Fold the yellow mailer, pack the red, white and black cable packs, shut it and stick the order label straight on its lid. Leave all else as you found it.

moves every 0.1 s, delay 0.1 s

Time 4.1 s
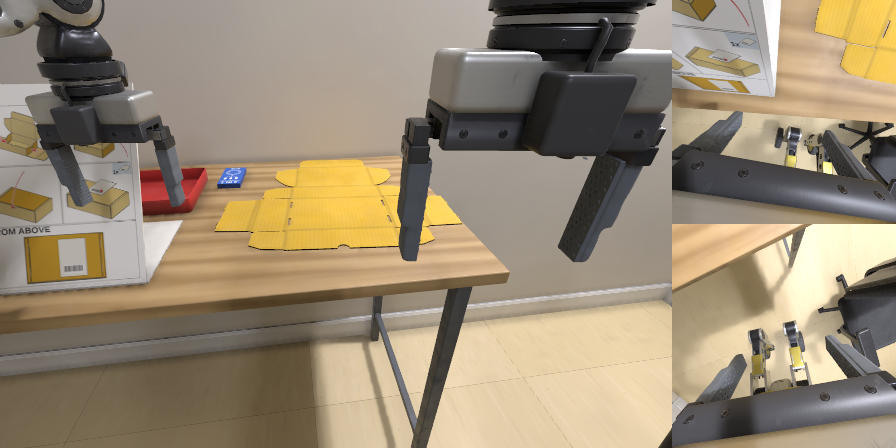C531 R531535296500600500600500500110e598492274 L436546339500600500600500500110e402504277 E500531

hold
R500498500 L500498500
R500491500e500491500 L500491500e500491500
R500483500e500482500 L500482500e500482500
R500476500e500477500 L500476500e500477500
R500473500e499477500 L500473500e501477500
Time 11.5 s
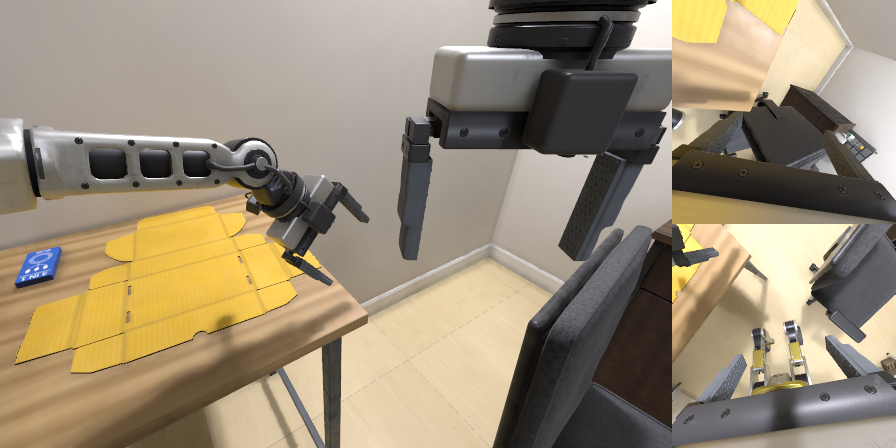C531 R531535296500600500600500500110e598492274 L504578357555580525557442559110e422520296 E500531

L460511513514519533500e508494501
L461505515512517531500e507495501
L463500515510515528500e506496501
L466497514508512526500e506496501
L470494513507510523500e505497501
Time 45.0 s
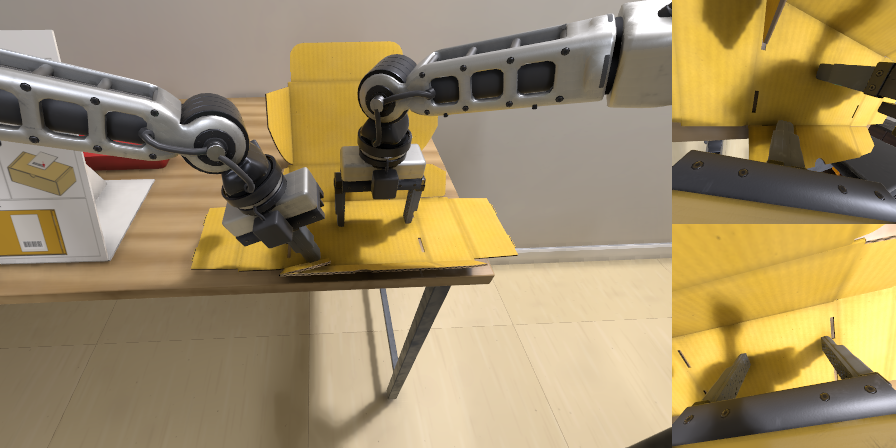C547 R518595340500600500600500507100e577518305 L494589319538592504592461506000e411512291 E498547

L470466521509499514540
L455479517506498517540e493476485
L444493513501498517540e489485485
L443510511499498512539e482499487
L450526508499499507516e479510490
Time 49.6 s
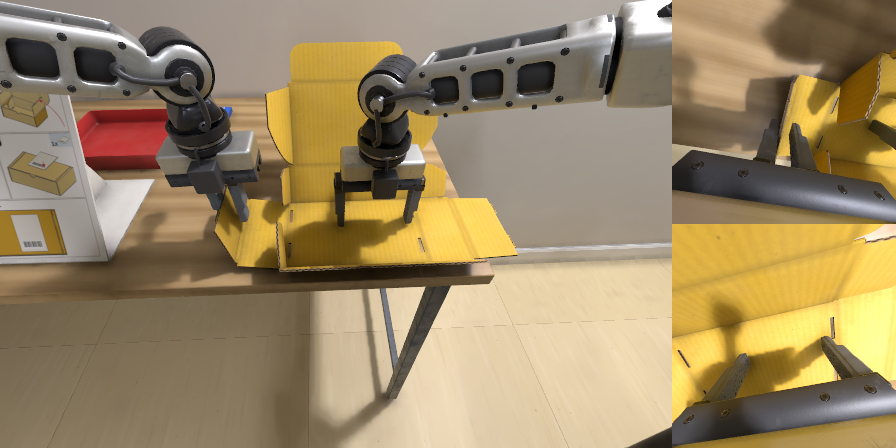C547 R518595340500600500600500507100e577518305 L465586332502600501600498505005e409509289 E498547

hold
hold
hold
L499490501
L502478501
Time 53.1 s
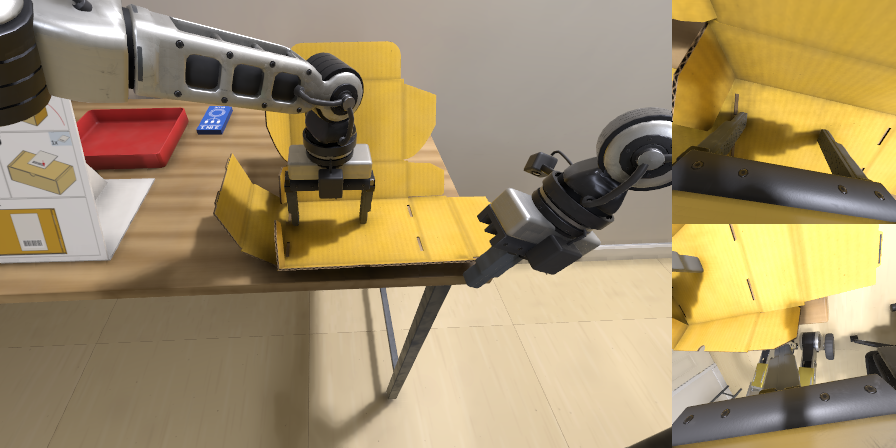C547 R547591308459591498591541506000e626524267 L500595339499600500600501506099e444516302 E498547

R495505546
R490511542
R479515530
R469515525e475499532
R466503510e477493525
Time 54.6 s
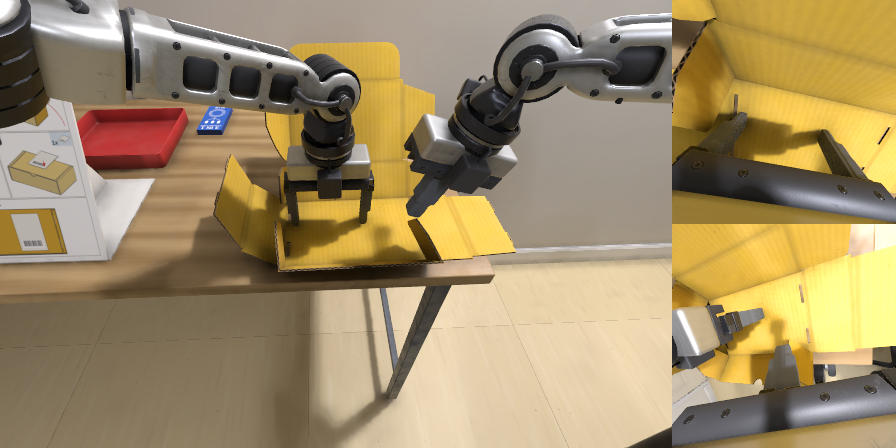C547 R531576330470595510595529509000e608515288 L500595339500600500600500506099e443516302 E498547

R543490547511502489500e501492496
R542502550506502493500
R534509550503501497500
R526518548
R521522543501500500500
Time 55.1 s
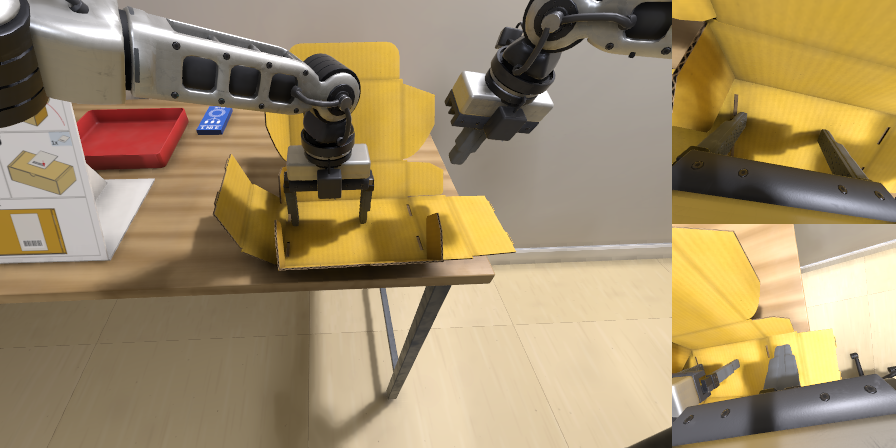C547 R550573354483596524598515510000e608512288 L499595339500600500600500506099e443516302 E498547

R513518531
R506511518
R502506508
hold
hold
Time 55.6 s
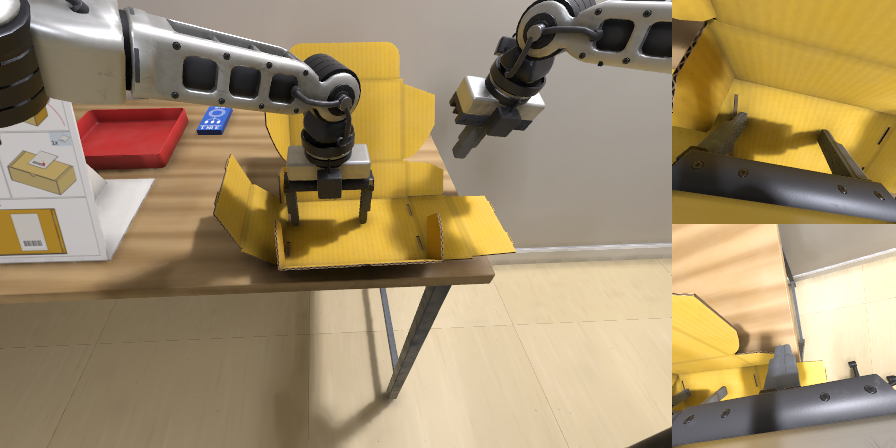C547 R555579365483595525598515510000e604517293 L499595339500600500600500506099e443516302 E498547

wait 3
R500503503
R500504504
hold
hold
R498505503
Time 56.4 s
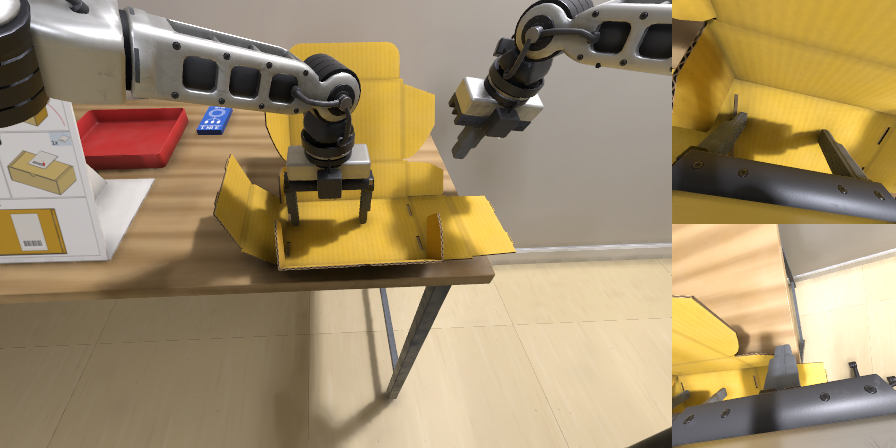C547 R555580366483595525598515510000e603518293 L499595339500600500600500506099e443516302 E498547

R484520508498499501500
R472534511497498502500
R478525496496498501500e488506509
R491505477496499500500e506493495
R493496464495500500500
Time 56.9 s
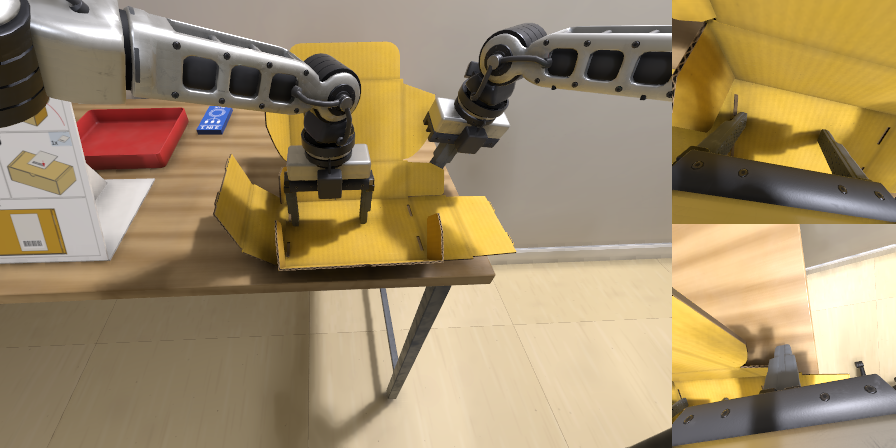C547 R547588366481596521598517511000e597521297 L499595339500600500600500506099e443516302 E498547

R487501460493499501500
R480501468493499505500
R473503475492498510500
R468506486492498511500
R464509496493499510500
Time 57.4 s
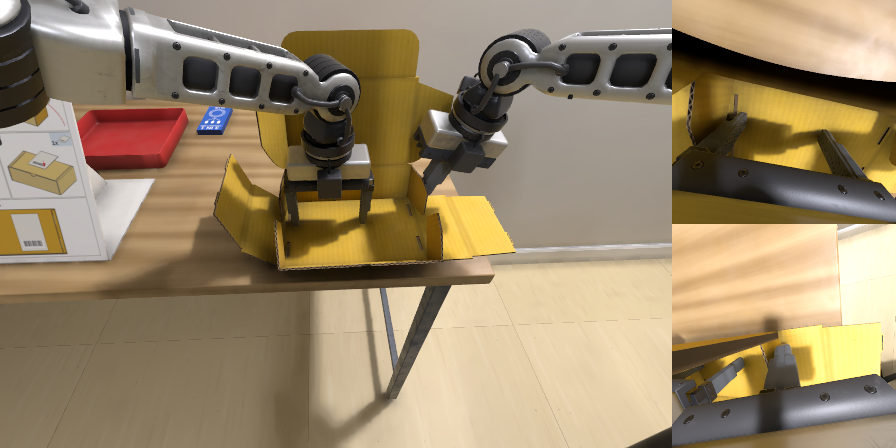C547 R537587348472596510596527511000e603519294 L499595339500600500600500506099e443516302 E498547

R466512507495499508500
R473513516496499506500
R485510515
R496504506500500501500
R506487488506501500500e518484488
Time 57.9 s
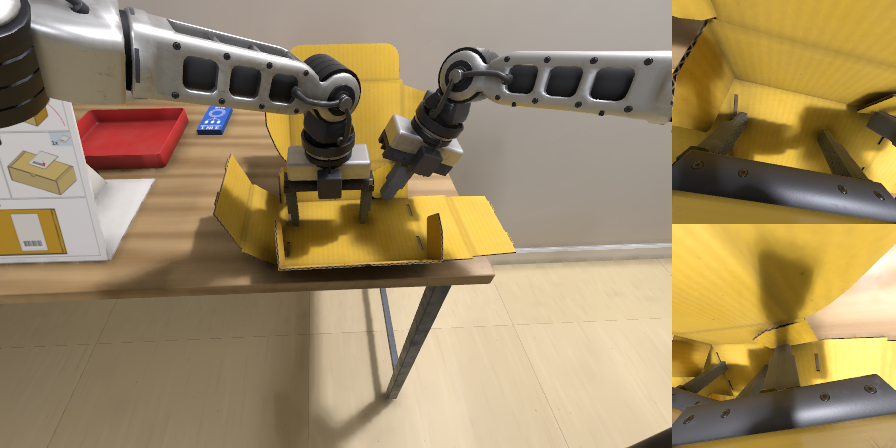C547 R523591352463593502592537510000e593526300 L500595339500600500600500506099e443516302 E498547

R513472474511501498510
R519463473507501493509
R526463480500501488540
R542474489499502484540
R557490494500503482540
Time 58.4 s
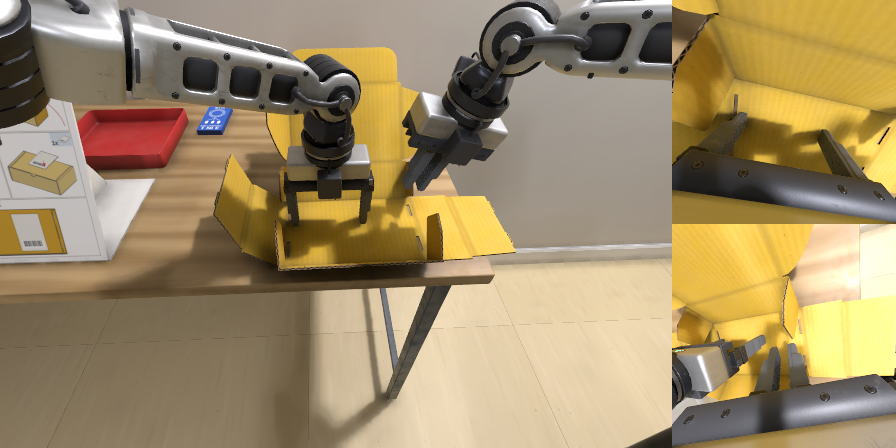C547 R533575340474596513596525512028e604514292 L500595339500600500600500506099e443516302 E498547

R561509498500502486540e520497480
R554524500499501492540e520506482
R536537501499501495518
R518542501
R506533501
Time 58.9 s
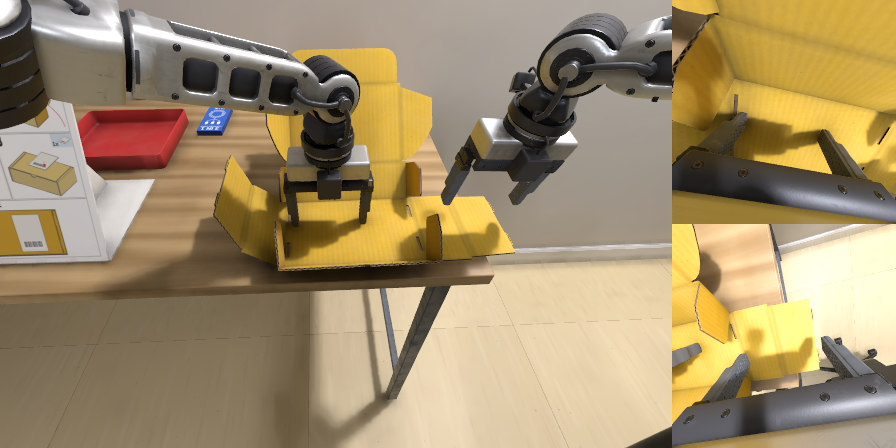C547 R558585339492599514599506509100e613514283 L499595339500600500600500506099e443516302 E498547

R503518502500500499500
R502508502
hold
hold
hold
R499510501499501500500
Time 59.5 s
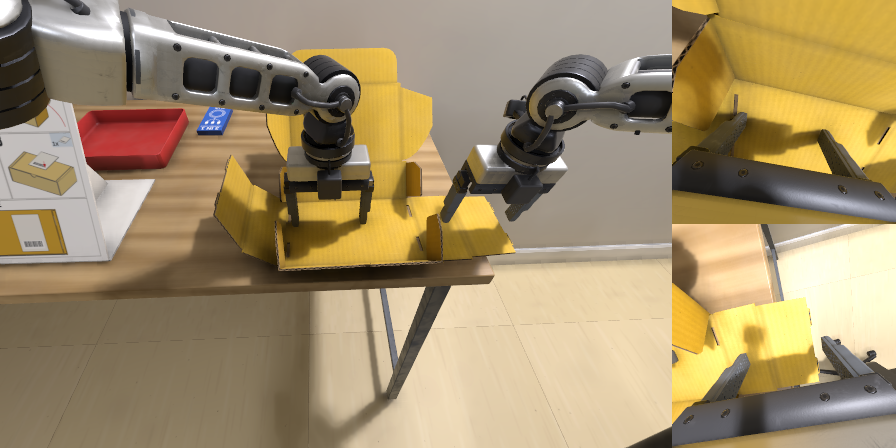C547 R559591339494599514599505509100e613518284 L499595339500600500600500506099e443516302 E498547

R497517501
R493514501
R489505501
R491497501
R495491501
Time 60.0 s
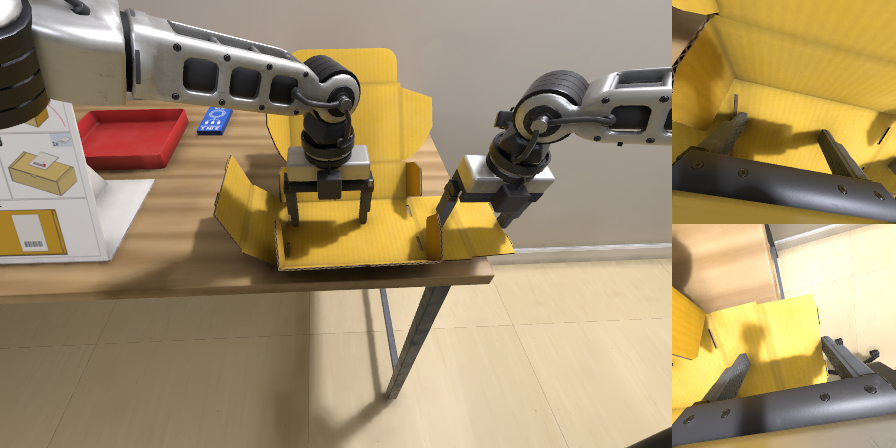C547 R557595339494599514600505508101e611519286 L499595339500600500600500506099e443516302 E498547

R494485500
R492483500
R490482500500500502500e498490499
R488482500499499503500e498490499
R486483500499499505500
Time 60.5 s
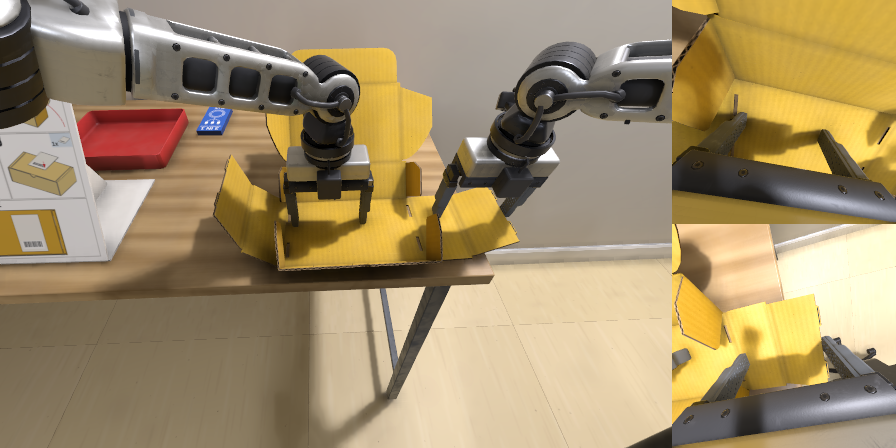C547 R555587338495599514600504507101e611515286 L499595339500600500600500506099e443516302 E498547

R488487500499499506500
R504497501499499507500
R521508502499499508500
R523524502499499507500
R513534502499499506500
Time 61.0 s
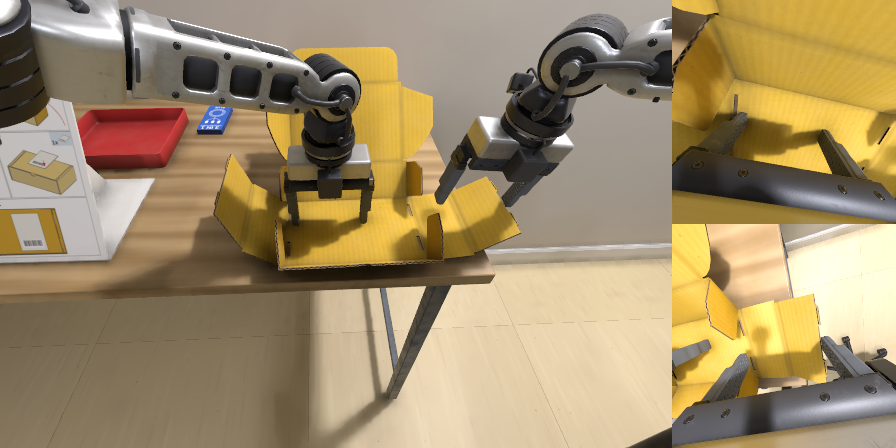C547 R556583338485598513599514508100e615516282 L500595339500600500600500506099e443516302 E498547

R499527502499499504500
R491511501500500503500
R490495501500499504500
R494487501500499506500
R493482501499499508500e504495494
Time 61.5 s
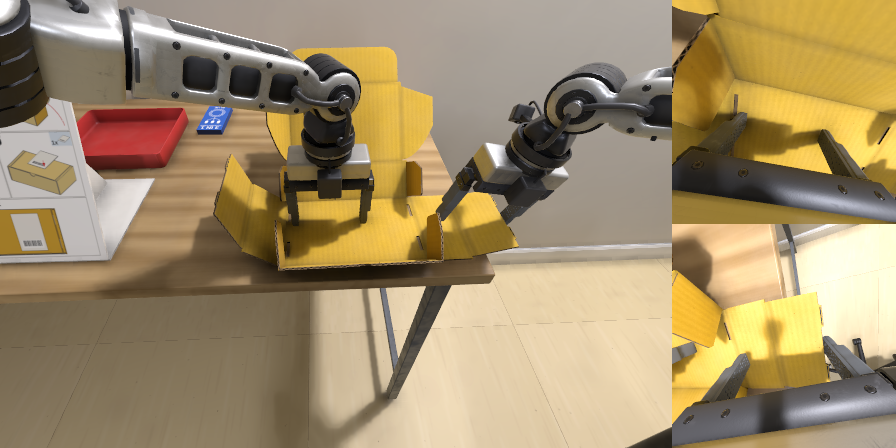C547 R556591338477597512597522510100e617521281 L499595339500600500600500506099e443516302 E498547

R490481501499499509500
R490487504496499504500
R491496506494500498476
R494503504493501490500
R498508500494501484460
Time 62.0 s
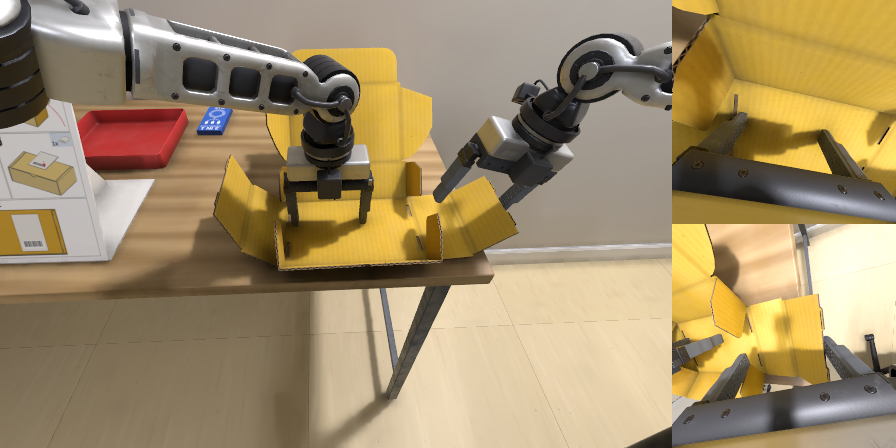C547 R553584339470595508595529509100e615519282 L499595339500600500600500506099e443516302 E498547

R503508500495500481470
R506506500495500481460
R505504501497500487460
R502504502499500495479
hold
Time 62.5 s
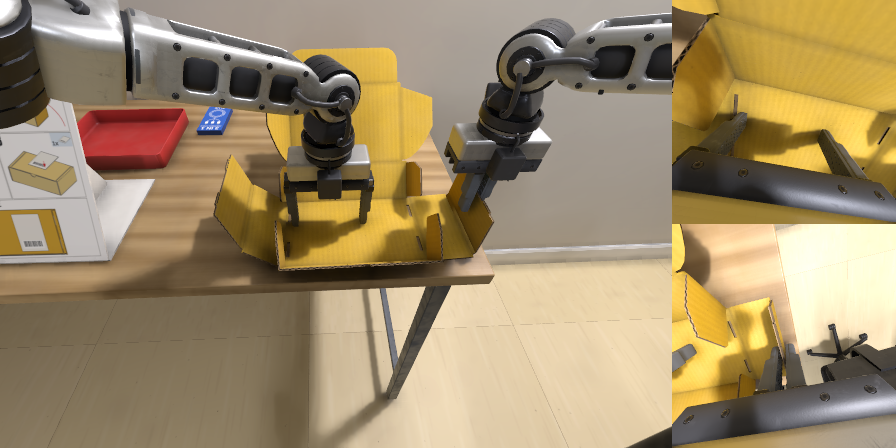C547 R554586338499600500600501507004e605514291 L500595339500600500600500506099e444516302 E498547

hold
hold
R500491502
R497479501e496486499
R489472501500500498500
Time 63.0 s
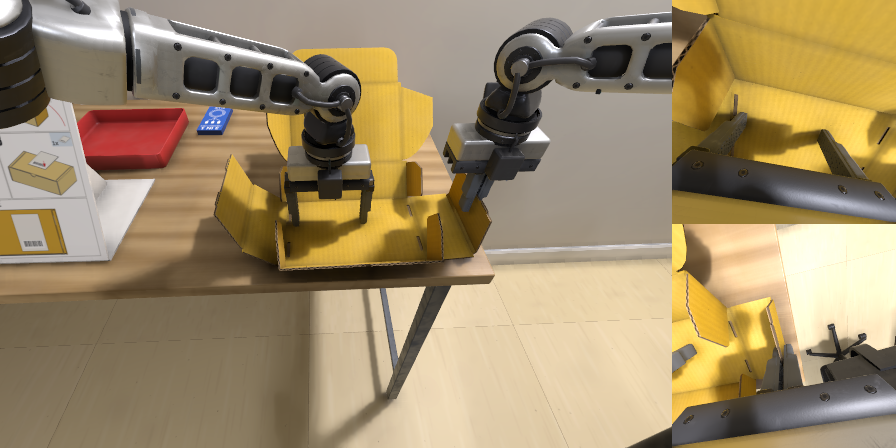C547 R553584338499600500600501507002e605513290 L500595339500600500600500506099e443516302 E498547

R482472501500500496500
R474475500500500493500
R469480500500500489500
R467487500500500487500
R469493500501500488500
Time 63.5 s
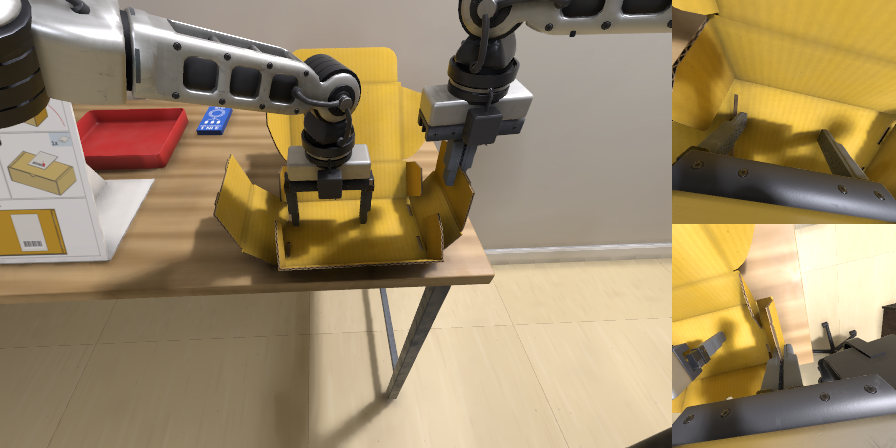C547 R542571337509600501599491507002e594505295 L500595339500600500600500506099e443516302 E498547

R482496501500500493500
R496495502500500497500
R511497502500500498500
R522499503500500497500
R526505503500500496500e511499495
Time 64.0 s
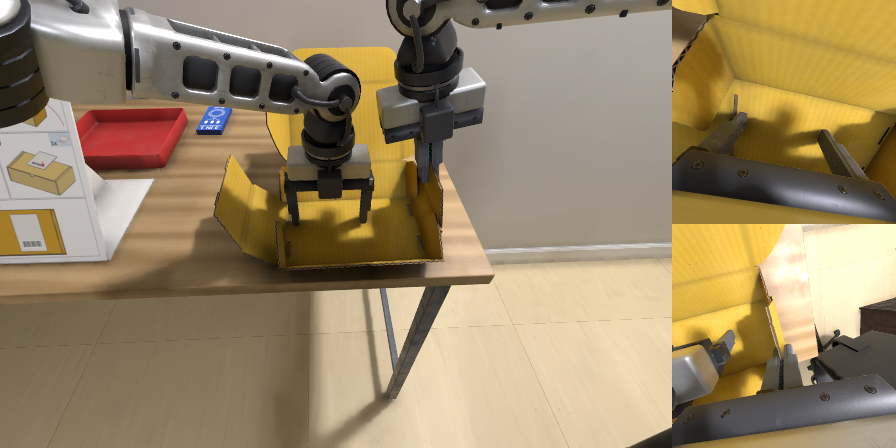C547 R536570337522598502597478507002e584502299 L500595339500600500600500506099e443516302 E498547

R527512503500501495528e509500496
R522509502500501500500
R517503502499500507540 L497515499
R512495502499500510500 L498504500
R508488502499502511509 L498491501499500503495
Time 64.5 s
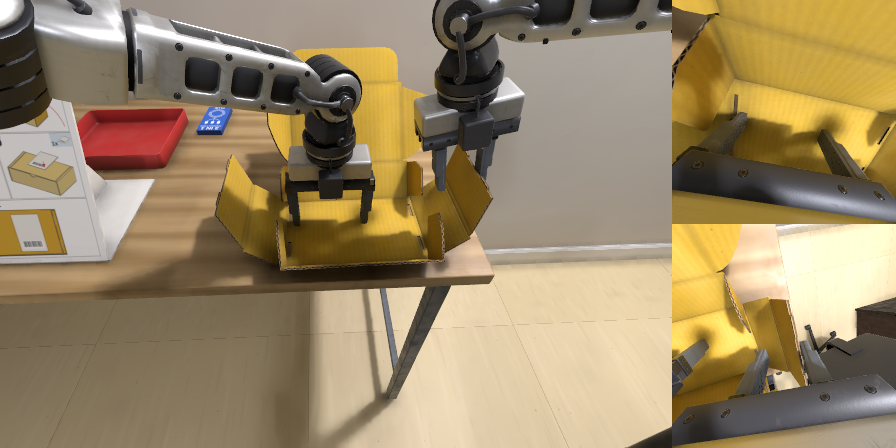C547 R548573338520598502598480506050e593503295 L500595340500600500600500506099e444516302 E498547

R504480500500515509500 L498482499501500502500
R502475499501529506510 L499476497503500501495
R499481499501536505500 L498478496503500500500e495480495
R497489500501537504512 L497480496503500500494
R492498499501537503500e497493499 L497482496502500499500
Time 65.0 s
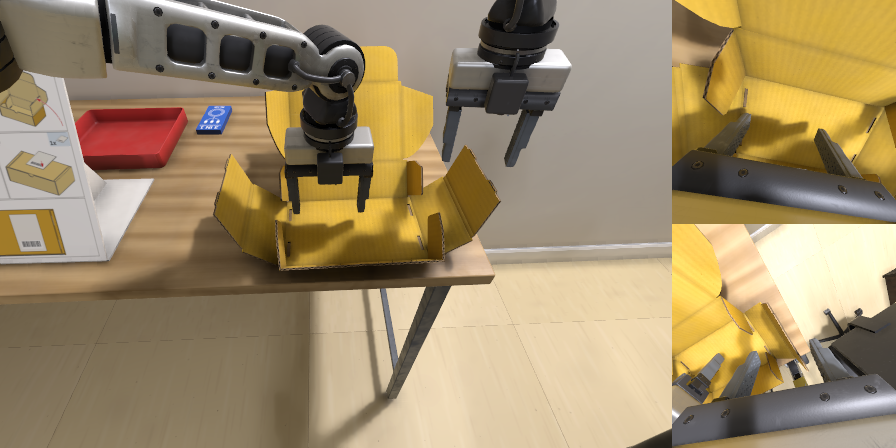C547 R550563338505600499596495472069e600502289 L499586338498600503600502506089e442510300 E498547

R485503499501536502511 L497483496502500499491
R481506500502536502500 L496484496504500499500
R480507500502537502508 L496484496506500500486
R483507500501537501500 L494485497508500500500
R486507502501537500506e487493504 L492485497510500500485
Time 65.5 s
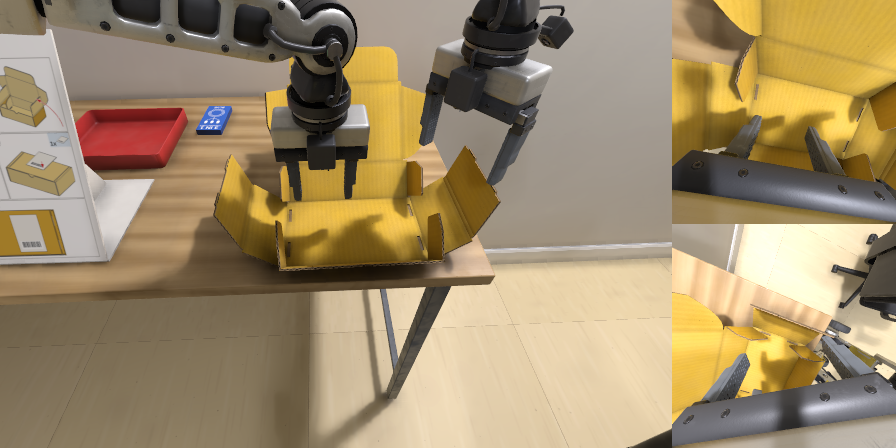C547 R542564337500600500557500418100e596499291 L497577336499600510600500506060e437502297 E498547

R489513503501534500500e489495504 L491486497511500501500
R493520501501529501500e493500504 L490487497511500501485
R497524500501517501500 L489489498511500501500
R499523500 L489490499511500501491
R500518500 L490492501511500500500
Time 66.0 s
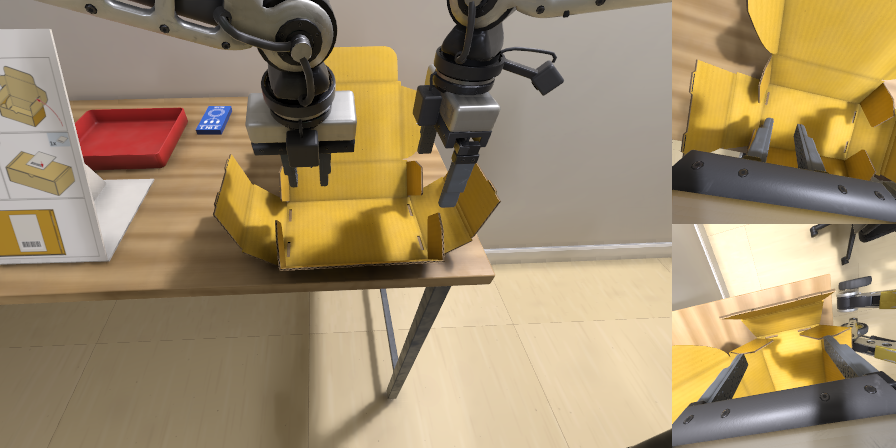C547 R537572338500600502506502400106e591498293 L492570334498596529600500506030e431493291 E498547

R500513500500500500500 L492495503511500500493
R500509500 L492496504511500501500
R501511498501500500475 L492496504511500501494
R501514497502501500500 L492497504512500501500
R501516497502501500460 L493497504512500501494e500491493
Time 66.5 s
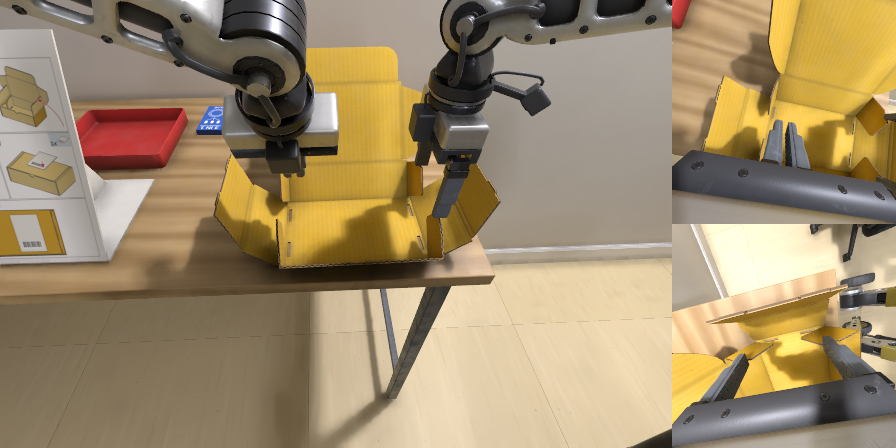C547 R537577338499600502505502400088e591501294 L487566336497587549600500506006e428488287 E498547

R500521495499500499467 L493497504511500501500
R499520497498499499464 L491498505510500501500
R499521497497498499500 L482500515506500500500
R500514499497497500500 L473500524
L471500529e474515500
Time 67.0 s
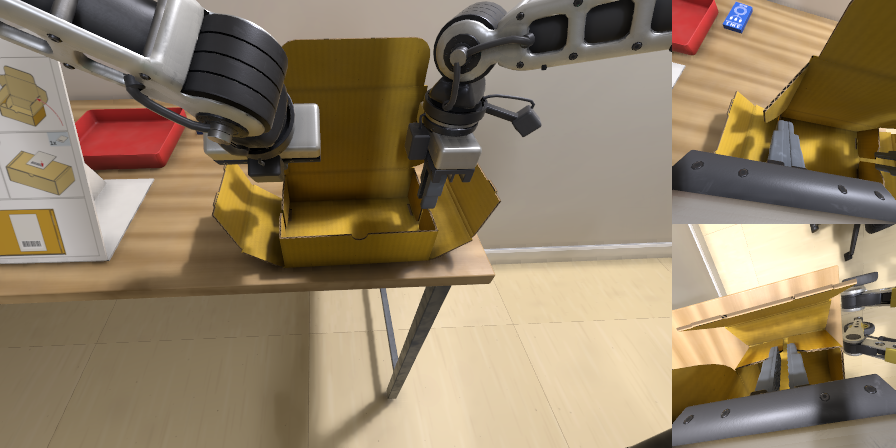C547 R536582337500600502505502400012e591503296 L482565339496577564600500506000e425485284 E498547

L474501531e477518502
L482503533
L489503529500500500510e494514506
L483498499499501497500e475508490
L473493467498503492534e446511469
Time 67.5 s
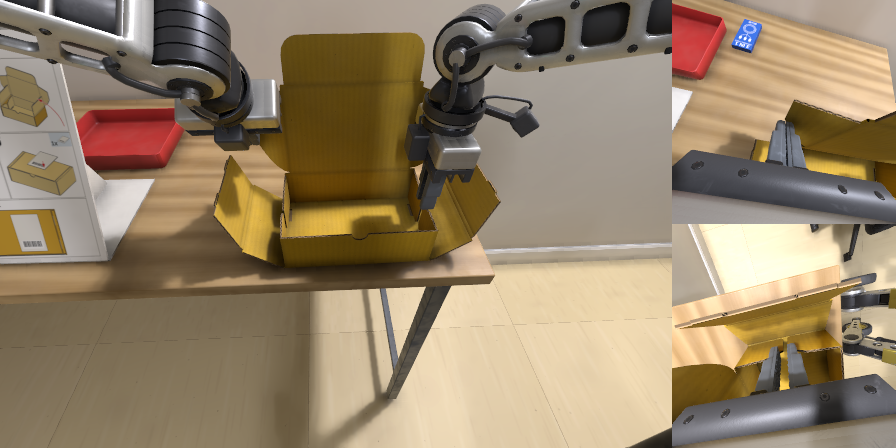C547 R536582337499600501506501400011e591503296 L470566355496577564600500506010e416493286 E498547

L469496453496507483500e430519451
L472504453493511477512
L478513460489508472500e441544443
L484520469484502470503e459549455
L490529480482497471500e475544470
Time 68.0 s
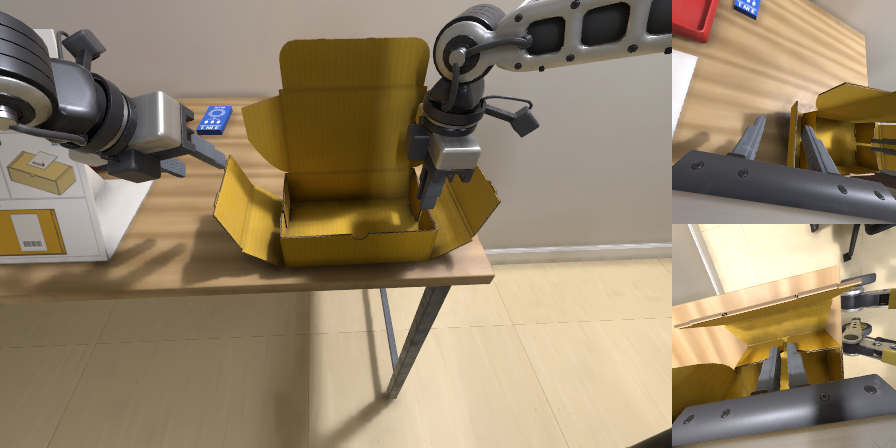C547 R536582338499600501507501400011e591503296 L456566334529579554594467496051e385507261 E498547

L495537488482495474500e487537485
L497534493485496480500e495524495
L498522497491497488500
L499509499496499495500
L500503500
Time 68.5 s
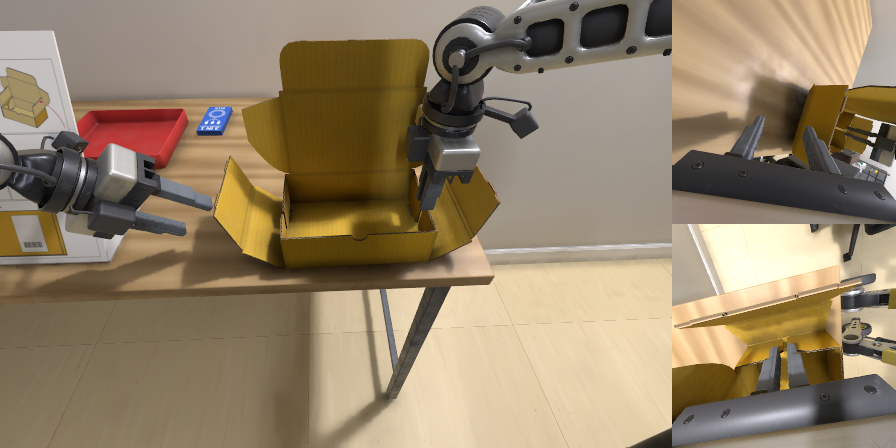C547 R536583337499600501507501400011e591503296 L453581327559572537573433515054e377523252 E498547

L500501501499500500500
hold
hold
L512501504502503498500
L530502510506508494500
